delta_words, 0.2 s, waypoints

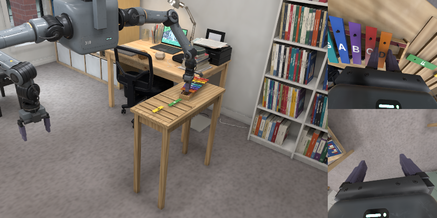R -518 753 1070, 0 100 0, 71 0 70, 94. L 236 947 2013, 0 100 0, -40 0 -92, 24. Base. Camera 1808, 3 49 87, 100 -6 0

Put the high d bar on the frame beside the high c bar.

R right 0 L down 8 cw 1 close 10 B500500500
